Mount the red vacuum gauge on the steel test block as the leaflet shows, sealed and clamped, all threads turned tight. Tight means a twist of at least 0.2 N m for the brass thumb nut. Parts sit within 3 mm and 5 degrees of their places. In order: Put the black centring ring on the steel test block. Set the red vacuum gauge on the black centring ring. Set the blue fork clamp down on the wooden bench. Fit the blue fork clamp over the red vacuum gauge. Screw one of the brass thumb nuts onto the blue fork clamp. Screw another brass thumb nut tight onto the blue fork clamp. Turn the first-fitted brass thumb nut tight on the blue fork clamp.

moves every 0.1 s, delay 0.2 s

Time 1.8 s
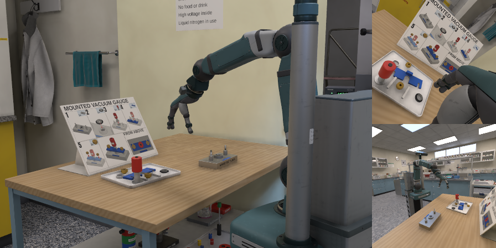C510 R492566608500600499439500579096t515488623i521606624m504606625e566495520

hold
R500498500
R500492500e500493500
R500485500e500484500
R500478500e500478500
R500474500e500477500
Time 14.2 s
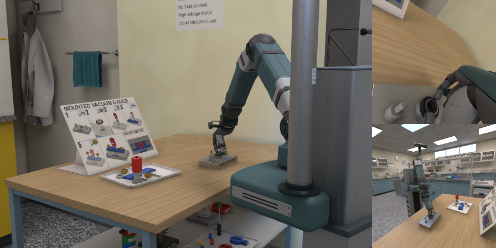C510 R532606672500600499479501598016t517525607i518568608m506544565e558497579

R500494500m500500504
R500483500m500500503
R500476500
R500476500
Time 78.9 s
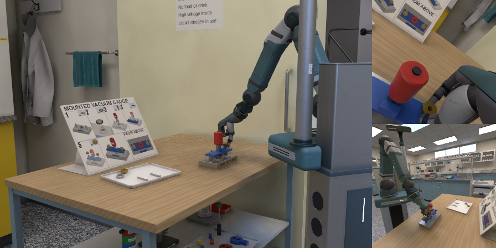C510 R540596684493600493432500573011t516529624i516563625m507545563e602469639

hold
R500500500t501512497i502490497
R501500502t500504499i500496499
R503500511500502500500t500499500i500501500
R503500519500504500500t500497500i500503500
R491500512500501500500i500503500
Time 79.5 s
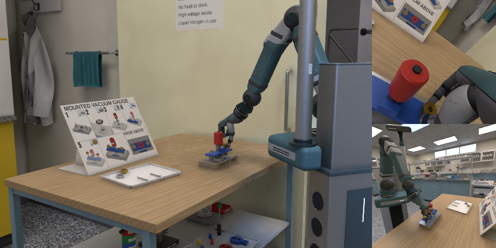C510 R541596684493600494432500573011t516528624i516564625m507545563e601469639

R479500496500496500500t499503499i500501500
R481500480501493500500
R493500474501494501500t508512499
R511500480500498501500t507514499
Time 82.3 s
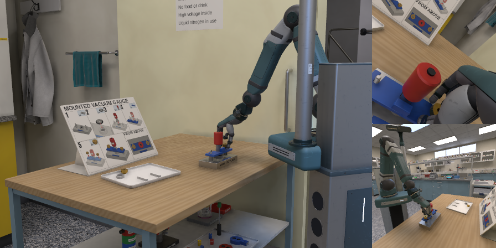C510 R541596680493600494429500571015t517527624i516570626m507543574e602468637

R491500524500503500500i499490498
R477500509500497499500i500497500
R473501493500494499500i500501501
R482499479500493500500
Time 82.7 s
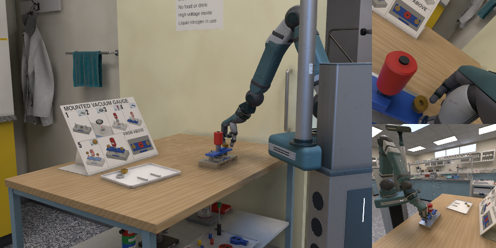C510 R543596688493600494435500576015t515526624i515567625m507543574e602469641

R493500473501494501500t512508500i500501500
R509500479501498501500t511513499
R525500491500503500500t503505499
R526500508500506500500t499501500
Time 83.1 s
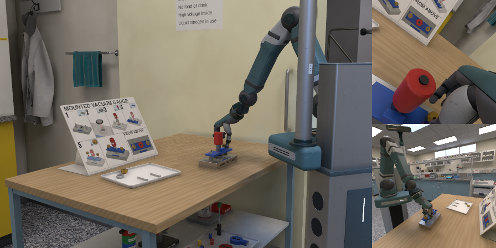C510 R536596682494600494429500570019t513522625i515568626m507543574e599470639

R519501521500508500500t498498500
R507501526499507499500i499490498
R491500524i500490498
R477500509500497500500i500498500
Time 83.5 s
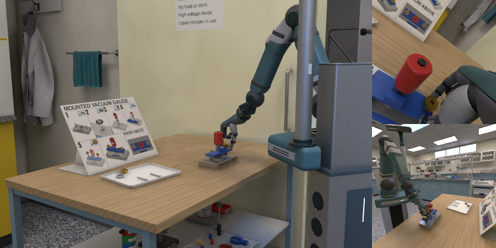C510 R544597683493600494433499574018t516526624i515575626m507543574e603468639

R473501493501494500500
R482500479501493500500t504504500
R493500473500494501500t512509500
R510500479500498501500t511513500
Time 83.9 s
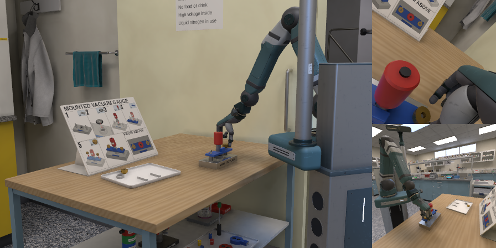C510 R538597687494600494432501573023t505518624i515568625m507543574e599470641

R525500491500502500500t503505500
R526500508500506500500t499500500
R519501521500508500500
R507501527499507499500
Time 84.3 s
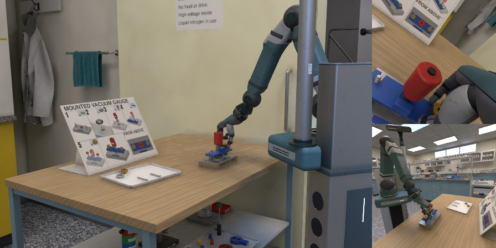C510 R541597680493600494429500571015t517527624i515570626m507543574e602469638

R492500524500503500500i500491498
R477500509500498500500i500498499
R473500493500494500500
R482499479500492500500i500501501
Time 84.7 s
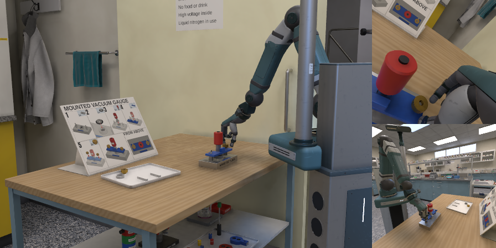C510 R543597688493600494435500576015t516526624i515568625m507543574e601469641

R493500473501494500500t512509500
R510500480500498501500t511513499
R525500491500503501500t503505500
R526500508500506500500t499500500
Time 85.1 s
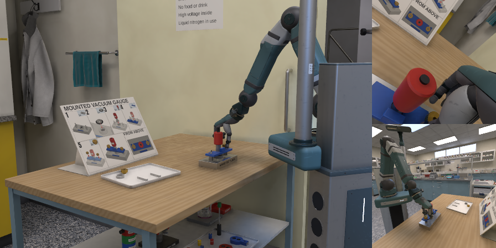C510 R536597682494600494429500570019t514522625i515568626m507543574e599470639

R519501521500508499500
R507501526499506499500i499491498
R492500523i500491498
R477500509500498500500i500498499
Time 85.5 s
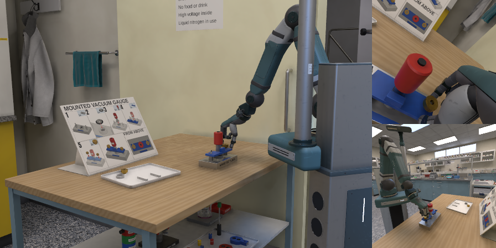C510 R544597683493600494433500574018t516526624i515575627m507543574e603468639

R473501493500494500500
R482500479501493500500i500501501
R493500473501494501500t512509500
R509500480500498501500t511513499
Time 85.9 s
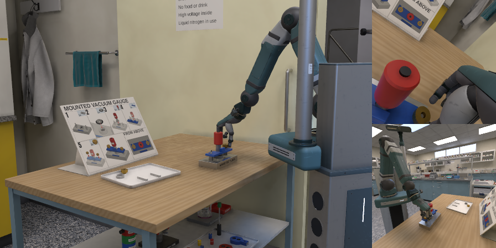C510 R538597687494600493432501574022t505518624i515567625m507543574e599470641

R525500491500502500500t503505500
R527500508500506500500t499500500
R519501519500508500500
R504501514499504499500i499490498
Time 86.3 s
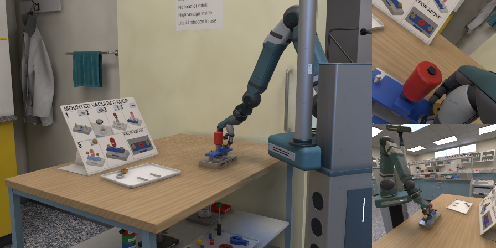C510 R541597680493600494429500571014t517527624i516570626m507543574e602469638

R489500504500498499500i500490498
R485500498
R493500498500499500500
Ri500499500
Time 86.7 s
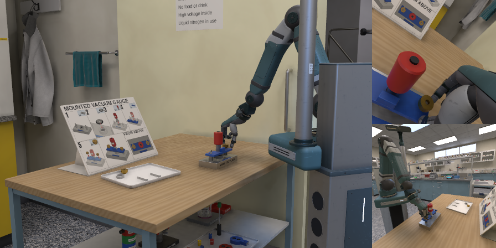C510 R542597684493600494433500574015t516526624i515568625m507543574e602469640

Ri500502500
R500500502
R503500512500503500500
R503500520500504500500
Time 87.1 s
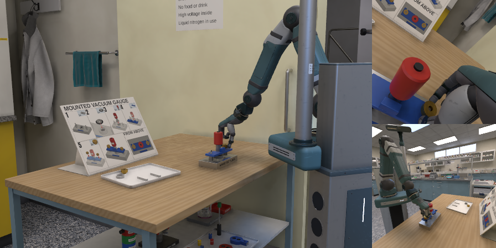C510 R541597684493600494432500573014t516526624i515567625m507543574e601469640

R491500511500500500500
R479500495500495500500
R482500480500493500500
R493500473500494501500t510511500
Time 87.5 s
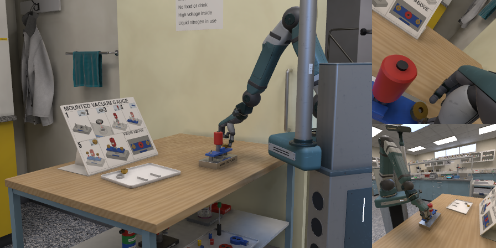C510 R540597689494600494434500575020t513521625i515568625m507543574e600470642

R510500479500498501500t509514499
R525500491500502501500t503505500
R526499508500506500500t499500500
R519501521500508500500t498498500i499498500
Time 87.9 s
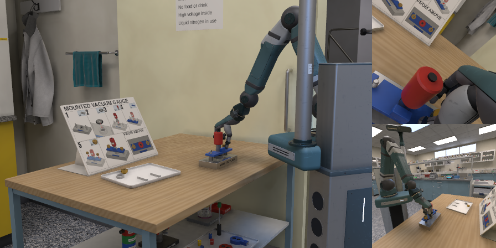C510 R538597680494600494429500570015t516526624i515568625m507543574e600469639

R507501527499506499500i499490499
R492500524i500490499
R477500509500498500500t500499500i500498500
R473501493500494500500
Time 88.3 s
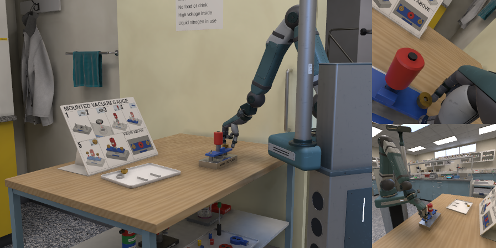C510 R545597686493600494435500576015t515526624i515570625m507543574e602469640

R482500479500493501500i500502500
R493500473501494501500t512508500i500501500
R509500479500498501500t512513500
R525500491500502500500t504505500
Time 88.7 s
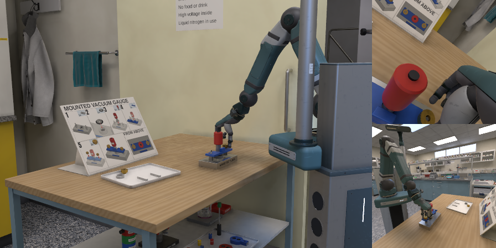C510 R537597685494600493430501572025t507516624i515568625m507543574e599470641

R527500508500506500500t499501500
R520501521500508500500t498498500
R507501526499507499500i499490499
R491500523t499499500i500491499
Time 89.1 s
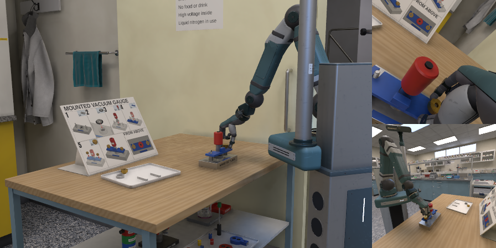C510 R542597681493600495431499572018t517527624i516577626m507543574e602468638

R476500509500497500500i500498500
R473500493501494500500
R482499479501493500500i500501500
R493500473500494501500t511509500
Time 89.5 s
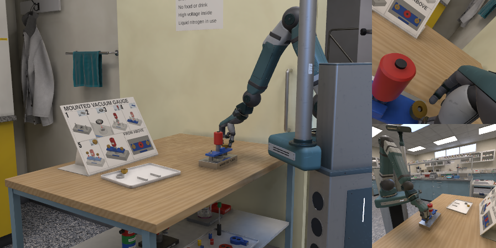C510 R540597689494600494434501575018t512522625i515567625m507543574e600470642

R510500480500498501500t511513500
R525500491500502500500t504505500
R527500508500506500500t500501500
R520501521500508500500t498498500
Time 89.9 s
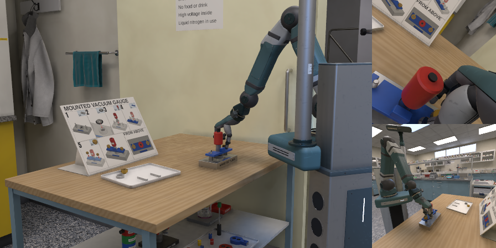C510 R538597680494600494429500570015t516526624i515568625m507543574e600469639

R507502526499507499500i499490499
R491500523i500491499
R476500509500497500500i500498500
R473500493501494500500
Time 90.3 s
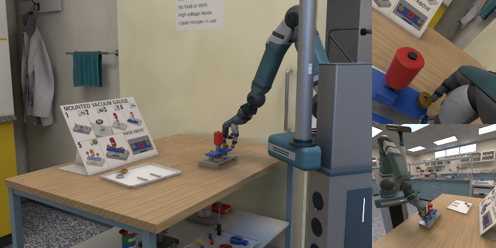C510 R545597686493600494435500576016t516526625i515570626m507543574e602469640

R483500479501493500500i500501500
R493500473500494501500t511509500
R509500480500498501500t511512499
R525500491500502500500t503505500
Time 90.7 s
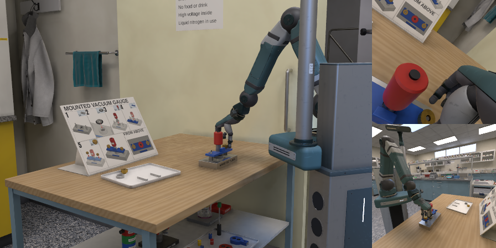C510 R537597685494600494430500572025t508516625i515568626m507543574e599470641

R527500508500506500500t499500500
R520501521500508500500
R507501526499507499500i499490498
R491500523i500491498
